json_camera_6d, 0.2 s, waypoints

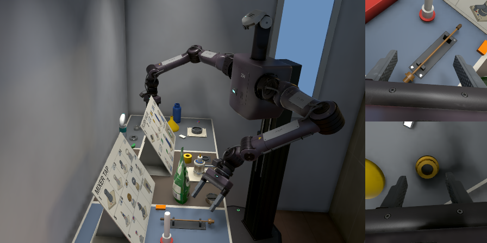R -199 -57 2013, -4 91 41, -80 -28 54, 61. L 78 304 1164, -59 80 -12, -62 -35 71, 90. Base. Camera 860, 4 -91 -41
{"right": {"position": [-0.199, -0.057, 2.013], "rotation": [-0.602, 0.310, -0.736, -0.798, -0.278, 0.535], "gripper": 0.061}, "left": {"position": [0.078, 0.304, 1.164], "rotation": [-0.522, -0.490, -0.698, -0.618, -0.347, 0.706], "gripper": 0.090}, "base": [0.000, 0.000, 0.000]}

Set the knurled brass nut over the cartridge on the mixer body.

{"right": {"position": [-0.202, -0.009, 2.039], "rotation": [-0.602, 0.310, -0.736, -0.798, -0.277, 0.535], "gripper": 0.061}, "left": {"position": [0.078, 0.304, 1.163], "rotation": [-0.526, -0.488, -0.697, -0.610, -0.354, 0.709], "gripper": 0.090}, "base": [0.000, 0.000, 0.000]}
